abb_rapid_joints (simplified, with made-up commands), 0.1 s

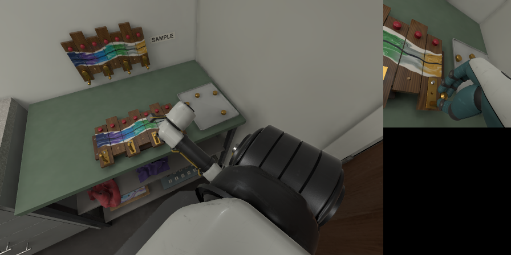R joints -6 13 121 -14 -88 45, 378 -348 92, 1 -1 -100, 73 -69 2, 7, tips 16 33 124, 25 56 126, 7 56 125, -10 43 56, -22 42 51. Torso joints 441. Base. Head -48 54. Camera 40 -58 685, 40 -43 -81, -74 -67 0
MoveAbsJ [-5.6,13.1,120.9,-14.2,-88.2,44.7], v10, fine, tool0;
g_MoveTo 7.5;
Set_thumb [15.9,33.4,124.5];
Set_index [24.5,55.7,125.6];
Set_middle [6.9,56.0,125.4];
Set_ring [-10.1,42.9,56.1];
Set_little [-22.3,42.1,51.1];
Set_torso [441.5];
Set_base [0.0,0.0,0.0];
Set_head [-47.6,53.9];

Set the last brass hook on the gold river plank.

g_MoveTo 0.0;
Set_thumb [15.9,38.4,123.5];
Set_index [23.5,53.7,125.6];
Set_middle [5.9,53.0,124.4];
Set_ring [-10.3,43.2,56.6];
Set_little [-22.0,42.2,51.2];
